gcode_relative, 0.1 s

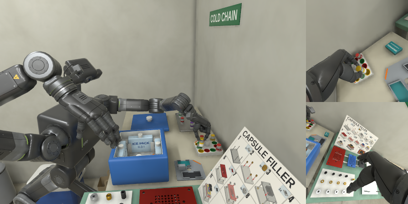R 378 -303 359, 0 0 -100, 100 0 0, 96, tips 15 -12 123, 21 106 124, 4 106 125, -13 107 122, -28 104 102. L 649 158 98, -1 -1 -100, -96 -29 1, 7, tips 15 -31 124, 16 -61 126, 7 -45 63, -10 -43 56, -22 -42 51. Base. Camera 661 -688 628, -27 89 -36, 96 27 -6

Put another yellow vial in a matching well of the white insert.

T2 G91 G1 X-0.1 Y-0.1 Z-6.7 A0.0 B0.0 C0.0 S0.0
